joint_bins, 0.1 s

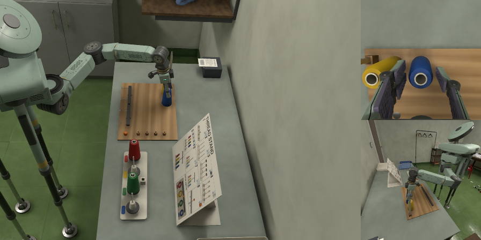R joints -48 94 77 92 91 92 157, 813 7 908, 19 -7 -98, -36 -93 0, 56. Torso joints 615. Base. Camera 230 -1210 2187, 33 58 -74, 91 -41 8

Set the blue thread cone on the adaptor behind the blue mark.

128 128 128 128 128 128 128 119 128 128 128 128
